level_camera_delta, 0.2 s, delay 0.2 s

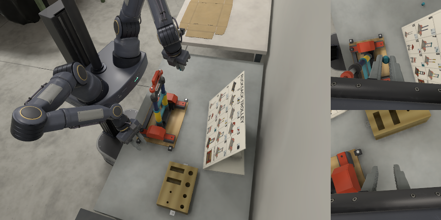R -205 943 505, 40 88 -26, -54 0 -84, 31. L -2 737 786, 17 96 23, 84 -2 -54, 14. Base. Camera 1095, -8 80 59, 100 10 0

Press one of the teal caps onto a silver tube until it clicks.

R500500500 L426461437499500502486 B500500500
